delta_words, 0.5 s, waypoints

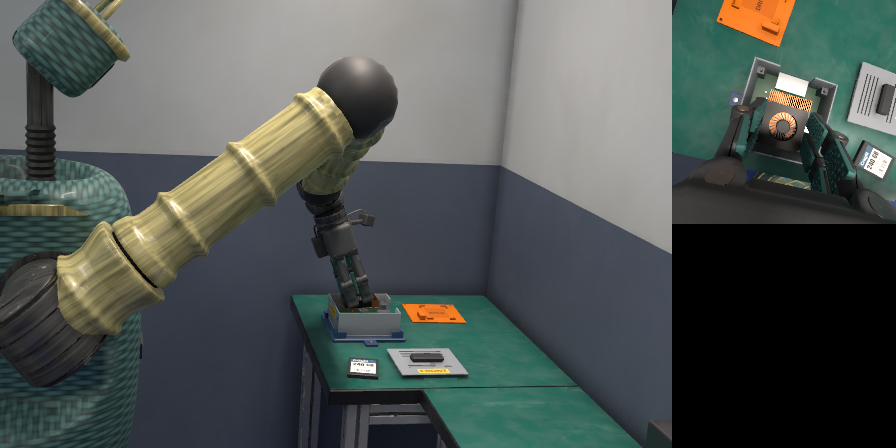R 73 550 1732, 36 93 5, 18 -2 -98, 53. Base. Camera 1430, 1 23 97, 100 -6 0

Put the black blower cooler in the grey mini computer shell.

R left 1 down 12 tipaway 0 close 12 B500500500
